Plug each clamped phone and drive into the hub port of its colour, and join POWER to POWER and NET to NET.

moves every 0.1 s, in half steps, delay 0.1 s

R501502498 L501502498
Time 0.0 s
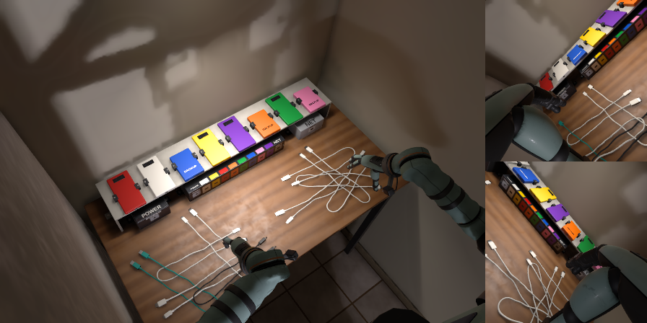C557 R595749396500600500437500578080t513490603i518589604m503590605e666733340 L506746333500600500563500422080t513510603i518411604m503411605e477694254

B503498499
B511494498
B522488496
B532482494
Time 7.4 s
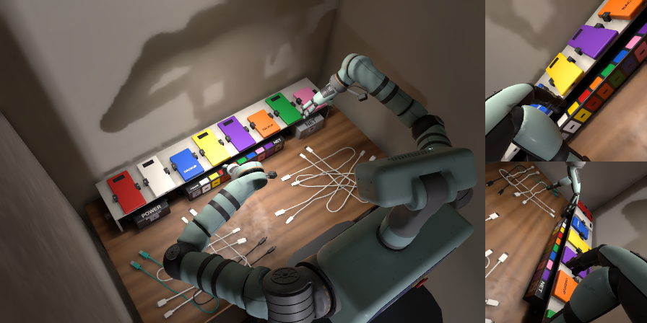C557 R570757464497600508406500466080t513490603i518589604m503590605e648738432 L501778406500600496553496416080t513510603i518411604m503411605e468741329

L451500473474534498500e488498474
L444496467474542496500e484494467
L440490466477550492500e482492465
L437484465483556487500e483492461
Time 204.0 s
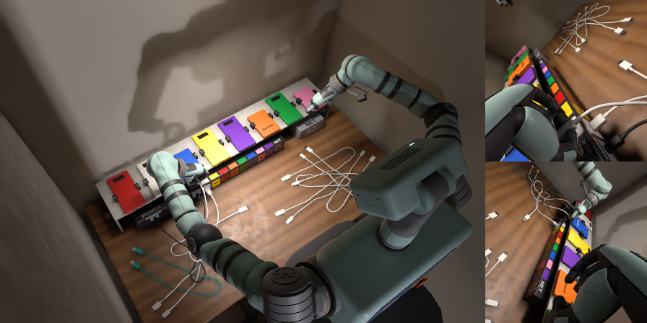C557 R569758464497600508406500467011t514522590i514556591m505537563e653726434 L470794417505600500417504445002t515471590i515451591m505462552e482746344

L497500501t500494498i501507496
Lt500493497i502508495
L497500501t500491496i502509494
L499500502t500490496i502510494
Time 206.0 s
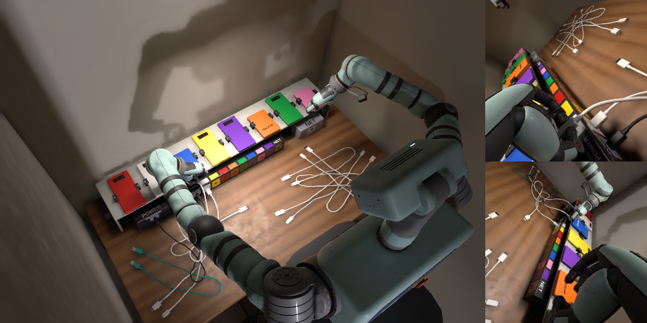C557 R569757464497600508406500467011t514522590i514556591m505537563e653726434 L469795418505600500414504450000t517469590i516451591m505462553e483742348

L498498503500510500500t500481488
L498500503500500500500
L495500504500490500500
L495498504500486500500
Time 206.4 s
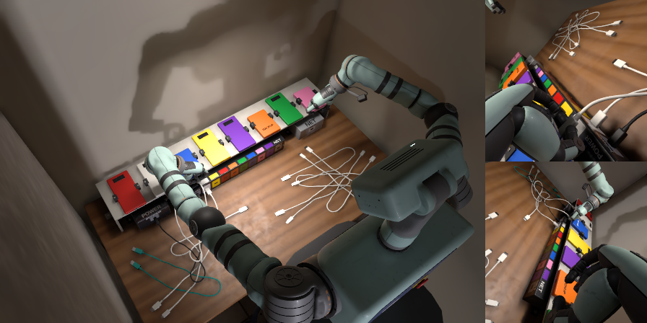C557 R569757464497600508406500467011t514522590i514556591m505537563e653726434 L469795418505600500412504452000t518469589i516451591m505462553e484737352

L494498505500486500500
L491500506t499481489i505521483
L493502507500502500500
hold
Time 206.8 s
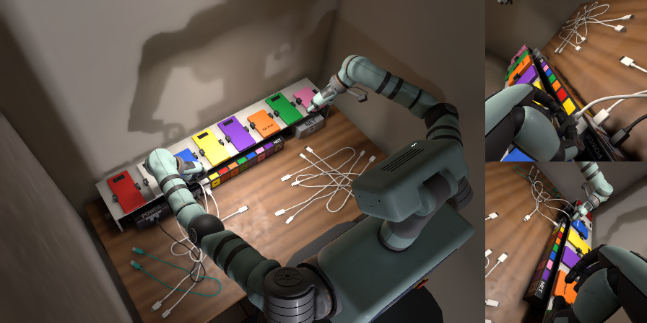C557 R569757464497600508406500467011t514522590i514556591m505537563e653727434 L468795418505600501415504447000t518469589i516451591m505462553e483741349

hold
hold
L497500501496500502500t498482489i504519485
L499498497495500507500t498485491i504517487m500500499
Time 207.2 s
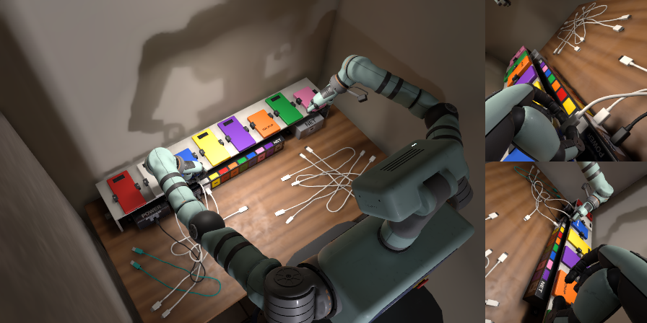C557 R569757464497600508406500467011t514522590i514556591m505537563e653727434 L468795419504600500415504448000t518469590i515451591m505462553e483739350

L502500494497500505500t498487493i504516489
L505500493t498488494i503515490
L507500490t499488494i503514491
L511500483t499490496i502512493
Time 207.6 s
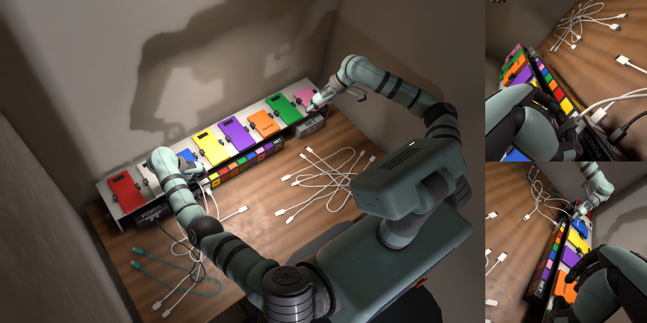C557 R569758464497600508406500467011t514522590i514556591m505537563e653727434 L468795418501600498415500448001t514471591i515452590m505462552e483743348

L522500481t500492496i502509494
L527500485t501493497i501508495
L527502489t502495498i499505498
L523502494i500504498
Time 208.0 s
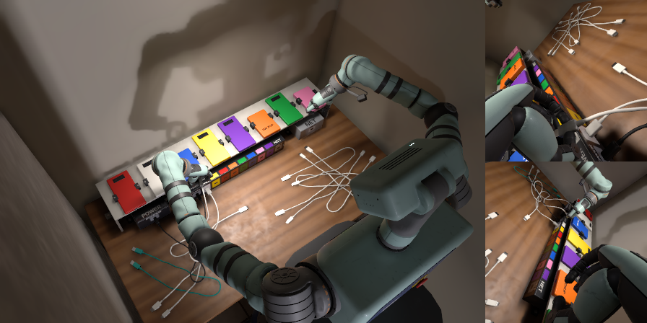C557 R569758464497600508406500467011t514522590i514556591m505537563e653726434 L473794415501600498415500448002t512472591i516453590m505462552e483749342

L514500497t502494497
hold
hold
hold
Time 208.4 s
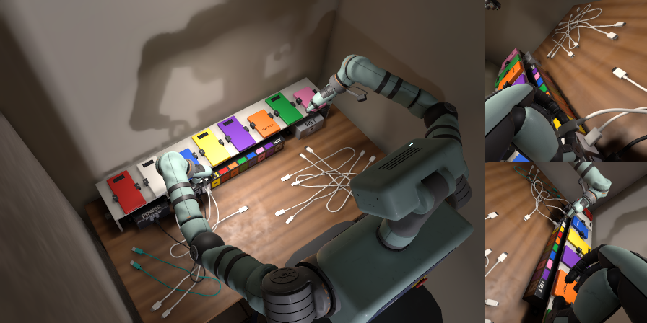C557 R569758464497600508406500467011t514522590i514556591m505537563e653726434 L476794415501600498415500448002t513472591i516452590m505462552e484752340

hold
hold
L498500499
hold
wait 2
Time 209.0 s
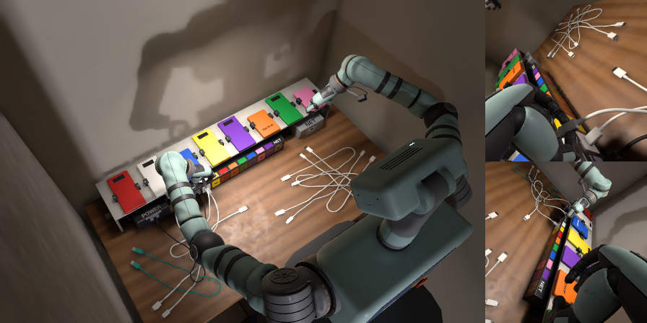C557 R569758464497600508406500467011t514522590i514556591m505537563e653726434 L475794415501600498415500448002t513472591i516452590m505462552e484751341

L509502487502502501500
L521500473503508502500
L537500457505520503500
L552504448508530503500t502492496
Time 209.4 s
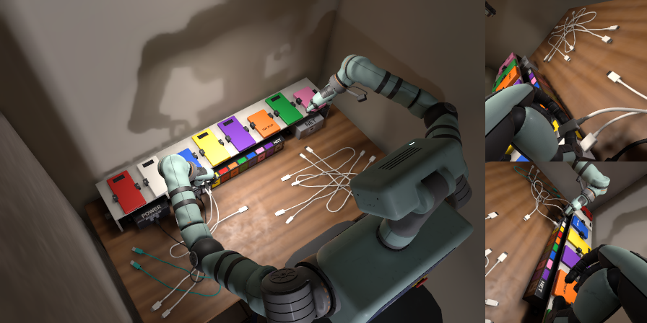C557 R569758464497600508406500467011t514522590i514556591m505537563e653726434 L478794411500600500412500452002t513472591i516452590m505462552e484755337

L555510462512538503500t502491495i501506497
L552514484515546503500t502490495i501507497
L551516503515550503500t502489495i502508496
L549518514516550501500t501493497i501505498e529504529
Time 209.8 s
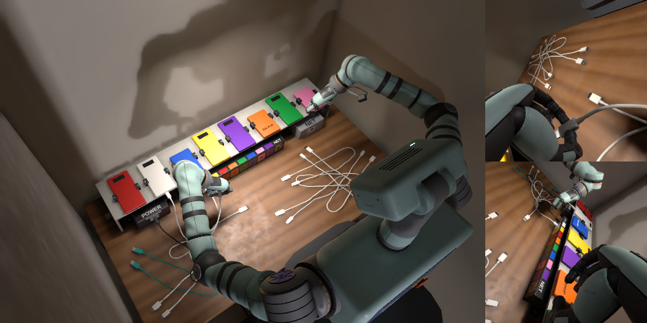C557 R569758464497600508406500467011t514522590i514556591m505537563e653726434 L490796405498599510402500481002t514471590i515452591m505462552e486761330

L545520516517550500500t501495498i501504498
L543524515517550500500
L537542510516546499500
L529562508512540496500e520492528
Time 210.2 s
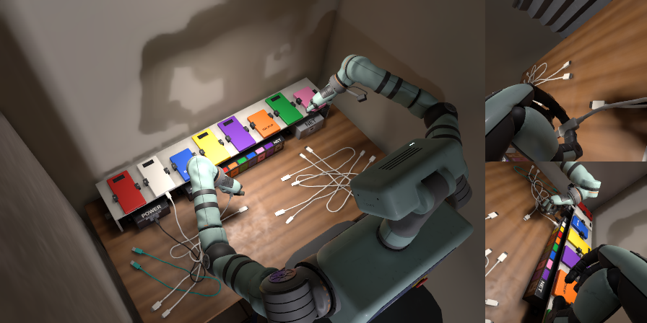C557 R569758464497600508406500467011t514522590i514556591m505537563e653726434 L500801409504597523402500520002t514471591i516451591m505462552e492762337

L518570505509532497500t501493497i500506497e515490527
L506568502508522498500t502492496i501507496e519490525
L503552499506514499500t501491496i501508496e515492520
L502532497503508499500t502490495i502509496
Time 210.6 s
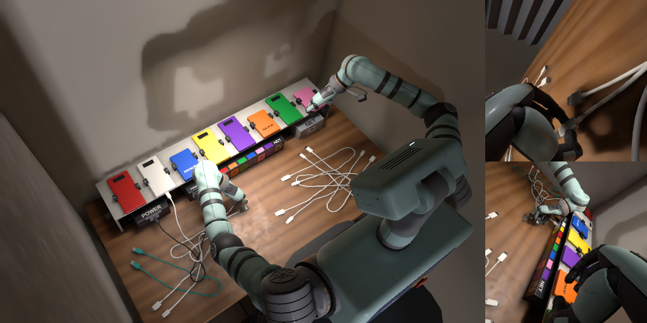C557 R569758464497600508406500467011t514522590i514556591m505537563e653726434 L503816411513595527409500541002t514471590i515451591m505462552e497760343

L499514497t501491496i501508497
L498504499502500501500t501495498i501505498
hold
Lt501494498
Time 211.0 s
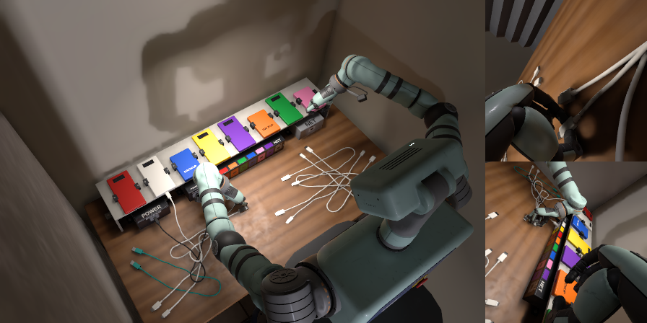C557 R569758464497600508406500467011t514522590i514556591m505537563e653726434 L504818411513595528410500543001t514471590i515451591m505462552e498759345

Lt501493497i501507497
Lt501494498i501505498
Lt500498499i500502499
L501502498t500501500i500499500
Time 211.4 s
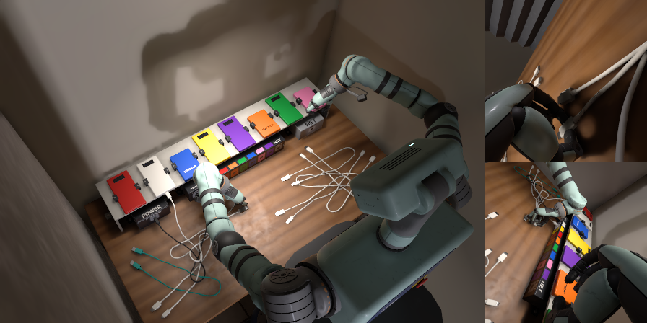C557 R569758464497600508406500467011t514522590i514556591m505537563e653727434 L504818411513595528410500543002t514471590i515451591m505462552e498759345

Lt500502500
Lt500502500i500498500
Lt500503500i500497500
Lt500506500i499493500m500500502
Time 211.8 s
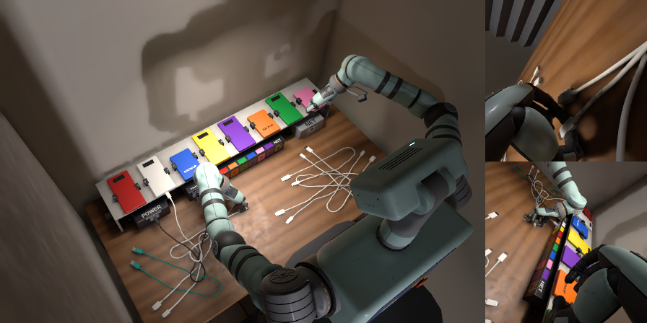C557 R569758464497600508406500467011t514522590i514556591m505537563e653727434 L504818411513595528410500543005t514473590i515449591m505462552e498759344

Lt500511501i499489500m500501505
Lt500509501i498489500m500500506
Lt500505500i498491500m500500505
Lt500502500i499497501m500500505
